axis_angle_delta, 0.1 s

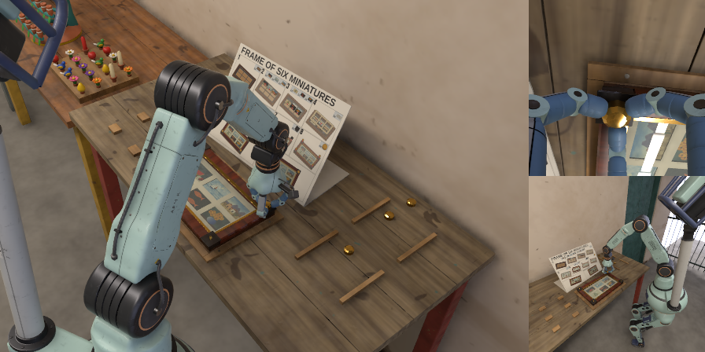R 441 -63 38, 0 1 -100, -62 78 0, 20, tips 0 -18 132, 16 8 132, -16 10 132. Base. Camera -453 -441 1075, 67 29 -69, 41 -91 1

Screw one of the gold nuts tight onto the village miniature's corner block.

position: 0.0 -0.1 0.2; rotation: 0.00 0.00 -1.00 26.8; gripper: 0.6; thumb: 0.0 0.7 -0.4; index: -1.0 -0.5 -0.6; middle: 1.1 -0.7 -0.7
